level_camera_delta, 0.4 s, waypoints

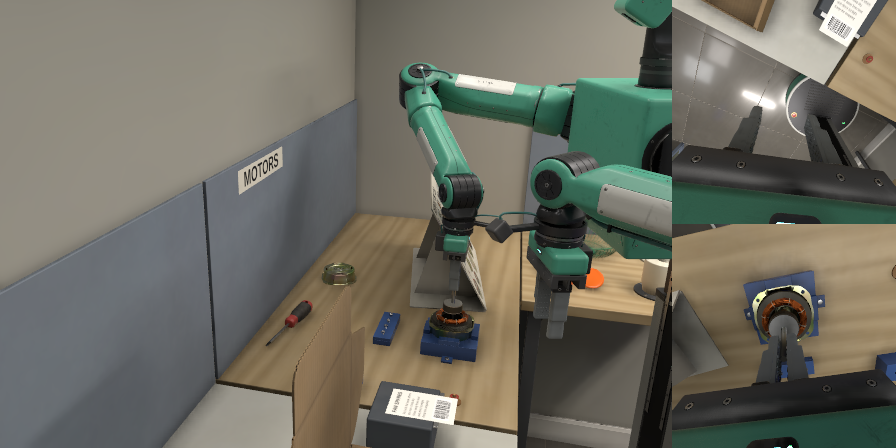R 262 571 1268, 0 100 0, -27 0 -96, 8. L 308 425 819, 0 100 0, -1 0 100, 51. Base. Camera 1563, 0 32 95, 100 0 0

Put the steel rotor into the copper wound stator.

R500504500500499500492 L500500500500500500500 B500499500
